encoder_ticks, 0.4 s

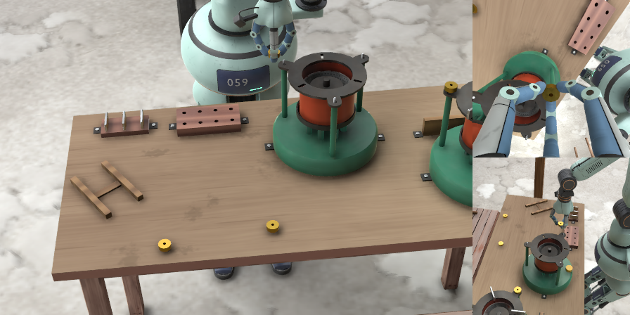R joints -12 -8 130 -3 51 -162, 294 61 260, 0 -1 -100, -100 8 0, 21, tips 0 -18 146, 16 9 146, -17 9 146. Torso joints 278. Base. Camera 1838 -93 1289, -75 2 -66, 8 100 -5
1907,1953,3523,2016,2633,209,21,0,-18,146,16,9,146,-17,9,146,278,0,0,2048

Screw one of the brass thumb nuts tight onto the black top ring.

1844,1933,3539,2014,2640,118,7,0,-3,139,-4,-2,134,4,-2,134,278,0,0,2048
